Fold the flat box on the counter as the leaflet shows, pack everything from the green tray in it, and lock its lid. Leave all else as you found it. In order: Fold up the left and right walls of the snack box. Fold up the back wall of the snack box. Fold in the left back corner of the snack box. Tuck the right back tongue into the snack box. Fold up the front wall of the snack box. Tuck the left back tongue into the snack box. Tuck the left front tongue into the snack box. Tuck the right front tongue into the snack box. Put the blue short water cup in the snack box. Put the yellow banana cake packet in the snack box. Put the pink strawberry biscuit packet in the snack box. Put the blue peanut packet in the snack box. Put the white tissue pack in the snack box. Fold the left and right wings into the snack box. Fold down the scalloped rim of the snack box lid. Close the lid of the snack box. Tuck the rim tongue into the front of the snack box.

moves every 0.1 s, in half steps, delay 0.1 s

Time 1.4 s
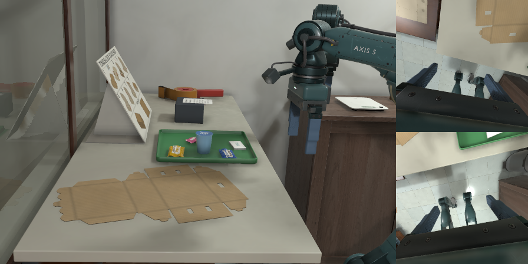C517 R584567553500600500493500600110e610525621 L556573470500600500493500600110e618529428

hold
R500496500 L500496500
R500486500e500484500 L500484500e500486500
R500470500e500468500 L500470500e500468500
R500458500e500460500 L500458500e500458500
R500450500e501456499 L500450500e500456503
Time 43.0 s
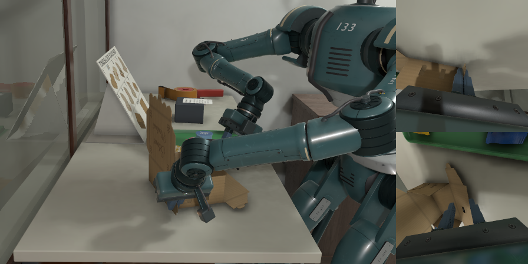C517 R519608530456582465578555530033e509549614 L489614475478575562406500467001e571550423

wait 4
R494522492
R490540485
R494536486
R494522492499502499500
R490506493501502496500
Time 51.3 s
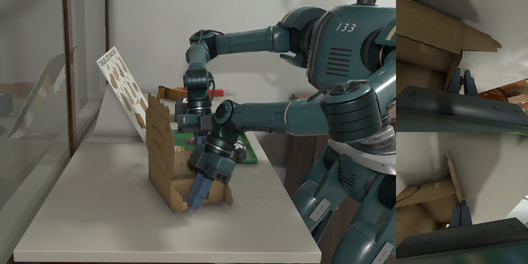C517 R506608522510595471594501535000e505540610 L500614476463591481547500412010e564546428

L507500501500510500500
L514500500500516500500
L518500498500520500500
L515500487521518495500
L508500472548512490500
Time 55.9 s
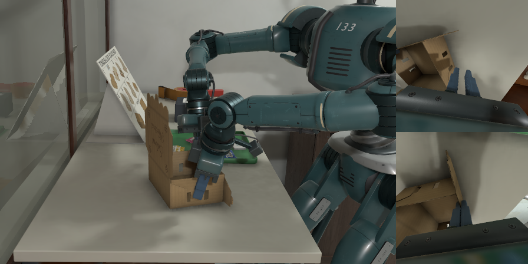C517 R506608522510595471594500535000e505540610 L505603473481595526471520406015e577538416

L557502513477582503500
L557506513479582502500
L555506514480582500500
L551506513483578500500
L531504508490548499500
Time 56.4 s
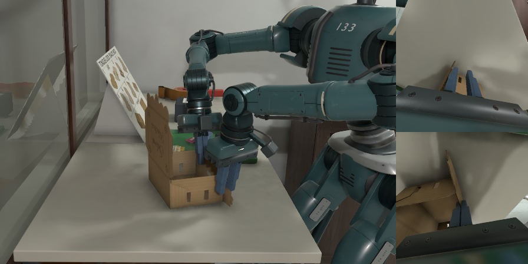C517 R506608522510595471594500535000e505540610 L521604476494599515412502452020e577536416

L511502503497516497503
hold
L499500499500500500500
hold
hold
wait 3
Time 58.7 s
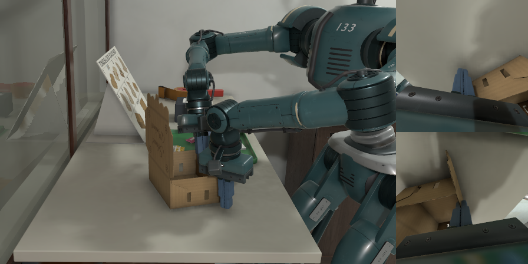C517 R506608522511595472594500535000e505540610 L519615478510599510427501568000e567539424

L492500511501602501500e468488528
L493500513503604500500e472492526
R500502497 L495500511503596500500e478498523
L496500510501562501500e486498514
L494500506e494498506
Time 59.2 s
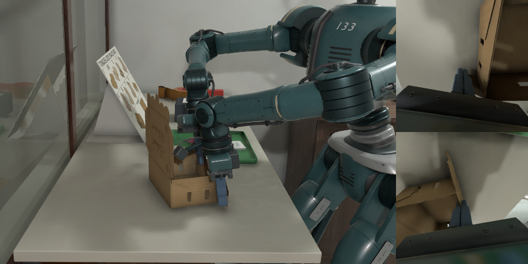C517 R506608522511595472593500536000e506540610 L517615481515599500502500600000e560538430

L487500502500496500500e494500506
L476500499500482500500
L473498499501472501500
L476500502501468501500
L479500505500474500500
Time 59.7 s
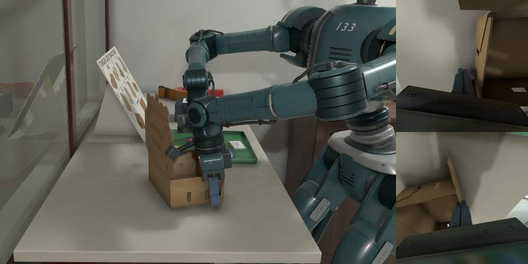C517 R506608522511595471594500535000e506540610 L512615481515599502486500599000e558538432

L483500506500484500500
L494500500501488501500
L504500496501490501510
L507500496
L501500499500498500500
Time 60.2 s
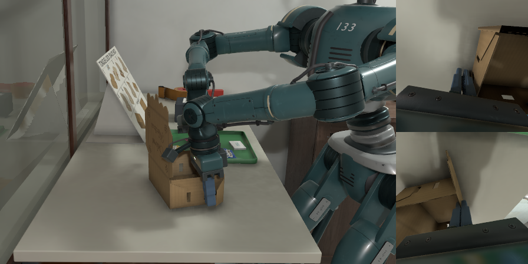C517 R506608522511595472594500535000e505540610 L511615481514599504476500597010e558539432

L500500500
L500500500
L496500496500494500500
L491500492500488500500
L490500487500484500500
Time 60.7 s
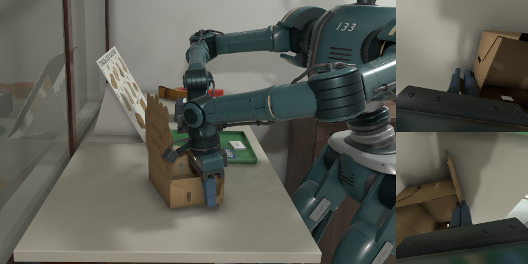C517 R506608522511595471594500535000e505540610 L510615480514599505471500596010e558539432

L490500485500480503500
L501496479509486520500
L519492474518494536500
L529488472521496545500
L531486477519498543500
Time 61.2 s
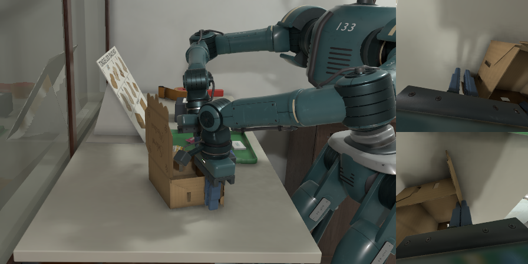C517 R506608522511595471594500535000e505540610 L512613474490598516463481591010e573539418

L539490493512500525500
L547496509
L531500511500500500500
L511502503500500500500
hold
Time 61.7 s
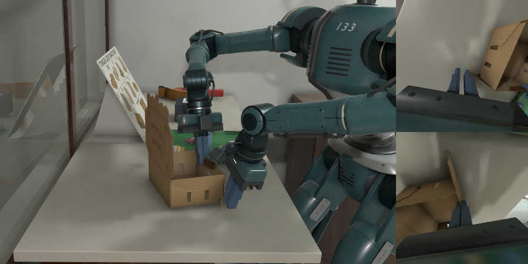C517 R506608522511595471594500535000e505540610 L521612474478595521465472590010e585539412

hold
hold
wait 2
L490500513500502500500
L482502524
L476502522500502500500
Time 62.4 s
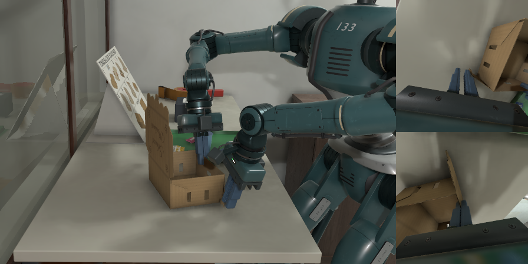C517 R506608522511595471594500535000e505540610 L519612476479595521466472590010e582539413

L473502516
L474500519
L476500522
L482500522
L488500519
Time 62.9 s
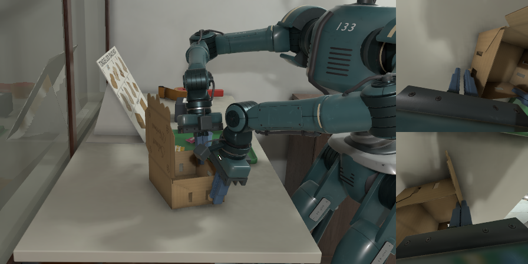C517 R506608522511595472593500536000e505540610 L512612481479595521466472590010e575540417

L493500516
L495500511e489494506
hold
L500500500
L510500484
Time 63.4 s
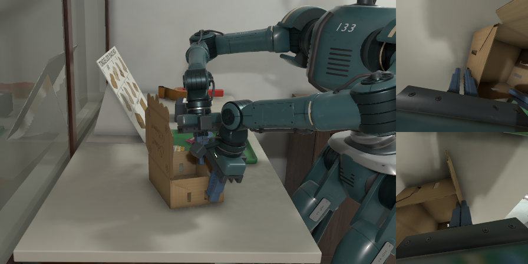C517 R506608522511595472594500535000e505541610 L511612483479595521466472590010e573540419

L519500468
L523500464
L522500468
L512500481
hold
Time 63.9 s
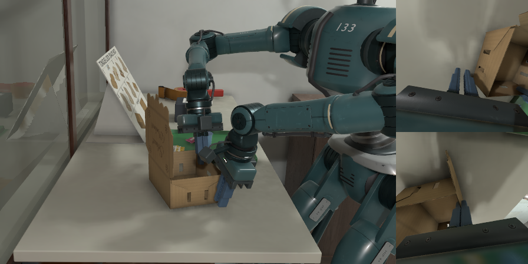C517 R506608522511595472594500535000e505541610 L516612476479595522467472590010e580539414

L500500500
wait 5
R500500500500500500518
hold
hold
hold
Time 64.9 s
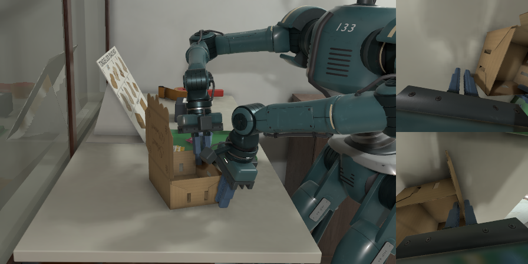C517 R506608522511595472594500535019e505541610 L516612476479595522467472590010e580539414

hold
hold
R497488503
R496466510
R495450514 L500490503504486496503
R493446516 L502470507510460487500
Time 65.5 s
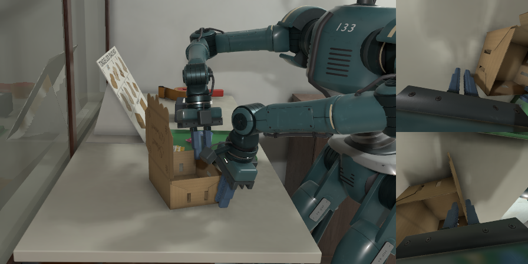C517 R505601523511595471594500535019e506538613 L516611476479595522462472588013e580539414

R491454533503500500500e506470528 L500456511514442483500
R481466560509500503500e512468539 L500454514517436480500
R478488575513500504503 L502456518517436480504
R473516577514500505500 L500458523515436481500
R473542568516500504500 L501464531514436480500
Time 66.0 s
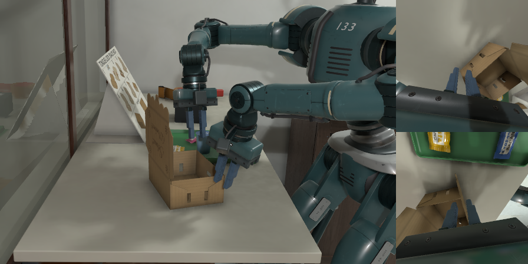C517 R500595539508597479594500535022e509532623 L517599480483595525416473547017e579535414

R474560556516500504500 L498474540514436477500
R481552537513500504500 L495488545514436477505e468496519
R492526517 L494498547512436479500
L495504548512436479500
R500500500 L495504548512436479500
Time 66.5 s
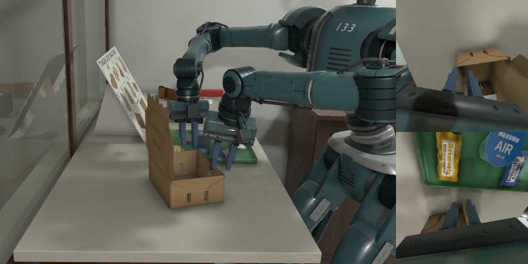C517 R497605548506599487594499535022e511535625 L516596492488595527401491487022e571536420

L497504538508450483500
hold
L500502503501494499503
hold
L500500500
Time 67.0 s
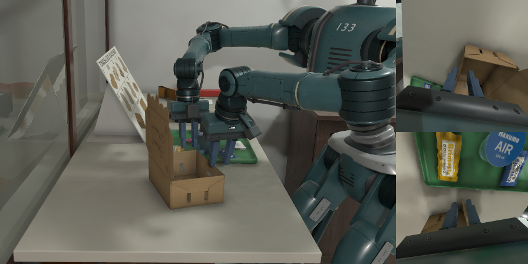C517 R497605548506599487594499535022e511535625 L515596497489595528406500465025e567537422

hold
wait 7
L499530510500500500496
R499504499500500500497 L498558517500500500495
R501530496500498500500 L499554516
R503552494500496500500 L499534510500500500480
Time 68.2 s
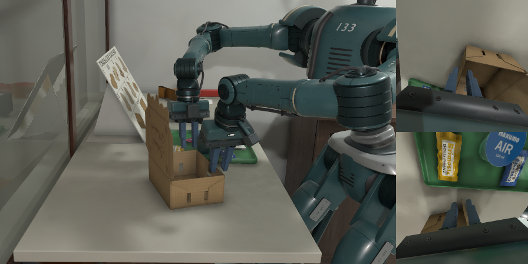C517 R496606547506599487594499535019e510536625 L515604500489595528406500465020e566541425

R501548496 L500516506
R501532496500498500482
R500516497 L500500500
R500504500500492500500
R494500497499458499500e493490487
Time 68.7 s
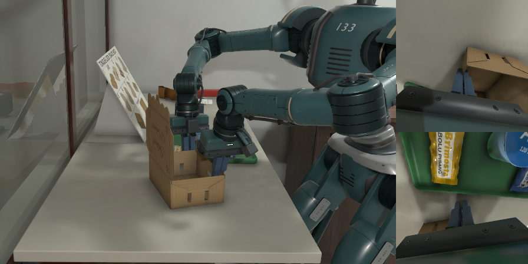C517 R497615546506599488593499538001e510540622 L515607501489595528406500465001e565542426

R490500493499418499500
R490500490500400500500
R493500490499398501500
R494500489497398500500
R495500487499396499500
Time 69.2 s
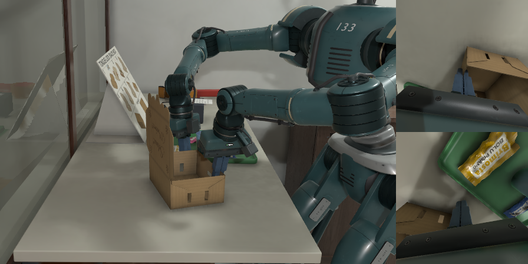C517 R495615544514599495538499593000e506539614 L515607501489595529406500465000e565542425

R498500487500396500500
R501500487499398501500
R503500489497398500500e491490466
R504500490497404500500
R501500493499438501500
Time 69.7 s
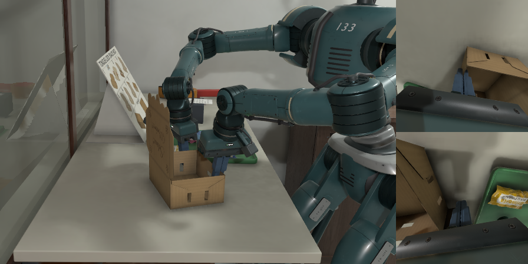C517 R495615541513599508445500583000e504537604 L515607501489595528406500465000e565542426

R497500497
R489500495500504500500
R481500488499518499500
R480502483499526499500
R481500482500530500500
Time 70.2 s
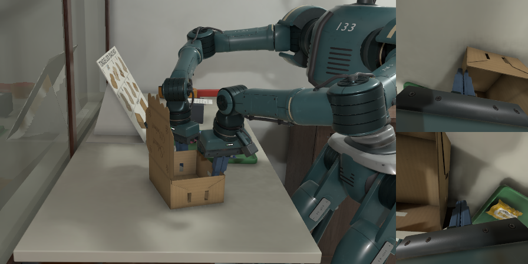C517 R492615539512599510437500577000e503538601 L515607501489595528406500465000e565542425

R487500482500526500500
R493500485500518500500
R498500496499512501500 L500500500
R502500507499508501510
hold
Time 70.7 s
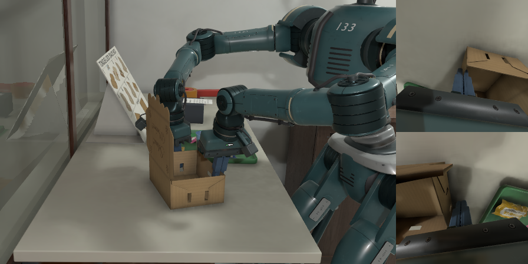C517 R490615536513599507452500588000e503538600 L515607501489595528406500465000e565542425

R500500503500502500500
R500500500
hold
R496500499500506500500
R490500499500512500500
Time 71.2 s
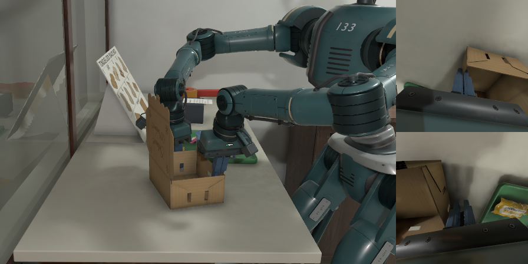C517 R490615536513599507454500589010e503539600 L515607501489595529406500465000e565542425

R483500500500516500500
R479500505496520502500
R488496519479514508500
R496490533462506516500
R501486540455504521500
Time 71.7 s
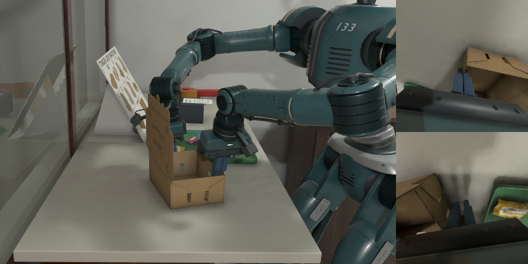C517 R486615539510599495466508594010e506539613 L515607501489595529406500465000e565542425

R506484537457504519500
R525490532473502510500
R540498527492500503500
R529500514
R510500504
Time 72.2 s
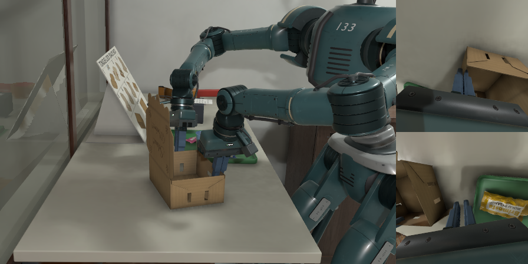C517 R492612548498595470466527590010e515539632 L515607501489595529406500465000e565542425

hold
hold
hold
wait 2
R507504487
R512506473
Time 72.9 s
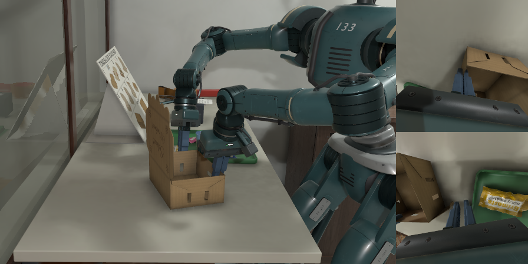C517 R493612547498596470466527590010e515539631 L515607501489595528406500465000e565542425

R504504467
R492502470
R494500469499498499500
R498500468
R504500470e487498473
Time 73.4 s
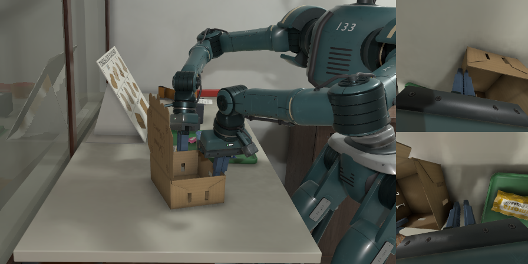C517 R492613539499596471466527590010e511540624 L515607501490595529406500466000e565542425

R504500476
R502500483
R503500489
R503500494
R501500501
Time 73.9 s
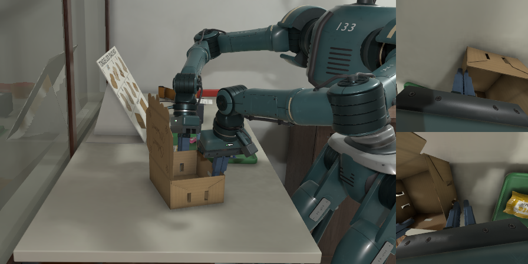C517 R493613534499595470466527590010e509540621 L515607501489595529406500465000e565542425

R498500520
R494500538
R492500543
R494500535
R496500521
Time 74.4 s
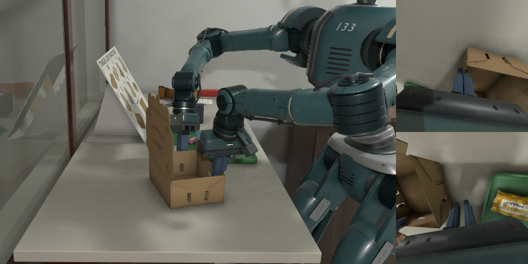C517 R491613543499595470466528590010e512539627 L515607501489595529406500465000e565542425

hold
hold
hold
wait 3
R495462514 L500500500500500500518
R489422526 L501496499
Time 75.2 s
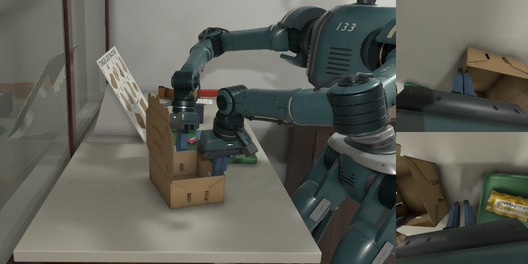C517 R491610545499595470466528590010e513538630 L515607501489595529406500465003e565542425

R492402520500502500500 L503478494
R497402514503508497517 L504456487
R492422537510534490500e509460517 L505446483
R486448570518562484540 L507448481501492499500e514466483
R481474592522576483537 L508454466504458487500
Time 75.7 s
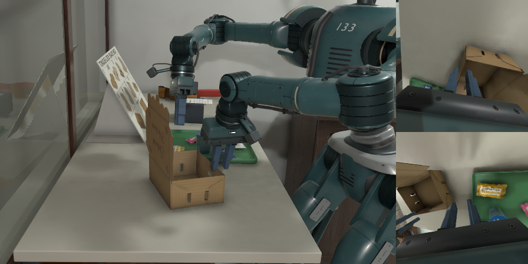C517 R488588555498597477492523597034e517528636 L516596497489595529407500463019e568536422

R478494604524578484537 L510462449505420474500
R477502608524580487500 L511468439505404469503
R478502604522576491500 L509466439505400469500
R483500578515558495500 L502464443504400470500
R488500550510538498500 L493460446502400472500e518472487
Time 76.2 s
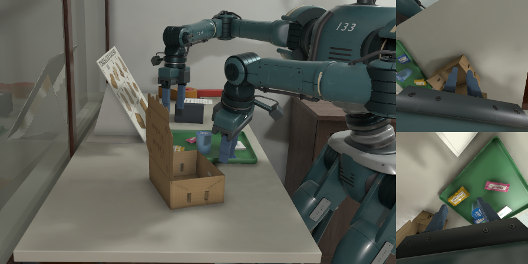C517 R483587582500600497558503582071e525526645 L518586482492597525471521407022e577531415

R493500524507518498500 L481458451504400473500e506472494
R499502507e500496497 L468456458502398474503e494472503
R500502500501500501500 L460458467502398474500e479472513
Re499502501 L453458474501398476500e474470519
L449458478501398476500
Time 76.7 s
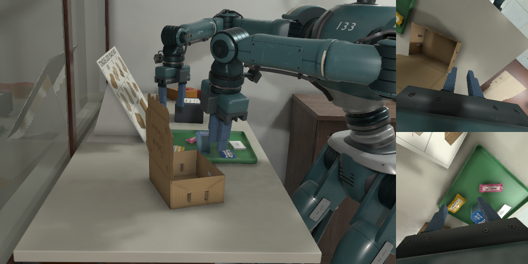C517 R482587585500600500565500576071e525525646 L509574471494598520564519426025e574523417

L449460481500398477500
L449458481498398479500
L453462480498406482503
L470478488500442489500
L490492496500480497500
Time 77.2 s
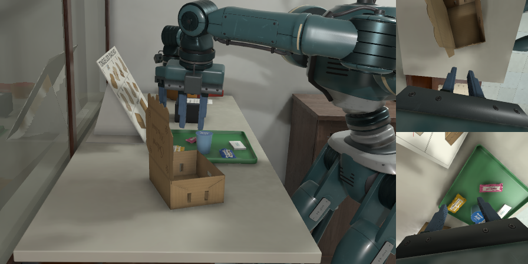C517 R482587585500600500564500577071e525526646 L497565466497599517600503499028e566517424

L500500500
hold
L500500500500500500500
L500500500
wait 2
L477482492498456493500
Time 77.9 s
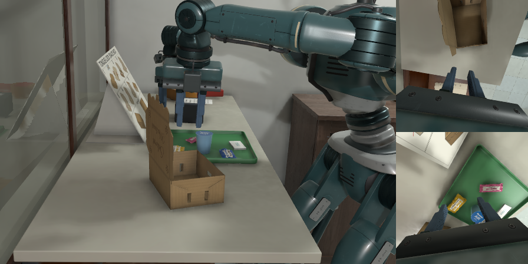C517 R482587585500600500564500577071e525526646 L497565466497599516600503500028e566516424

L460468484498420484500
L471476489498442490500
L490494496500480497500
hold
L500500500
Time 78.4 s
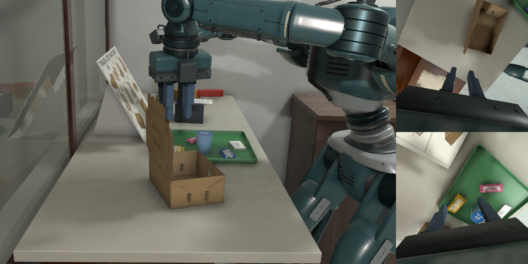C517 R482587585500600500564500577071e525526646 L491560464498599515592496539028e562514429

B499501500
B494505498
B486513496
B478521494
B473526493
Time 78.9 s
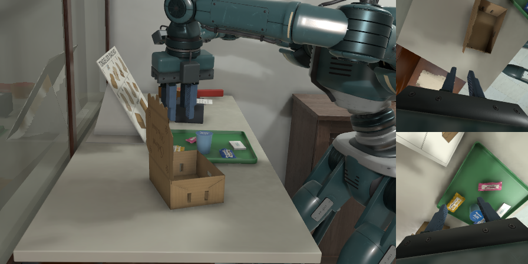C517 R487587584500600500565500576071e533526643 L495560463498599515593496538028e568514426

B472526493
B476522493
B484515495
B493506498
hold
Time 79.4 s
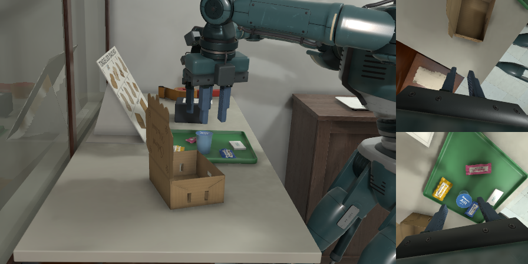C517 R504586579499600500567500575071e549526639 L509560459498599515593497535028e579514421

hold
hold
hold
hold
hold
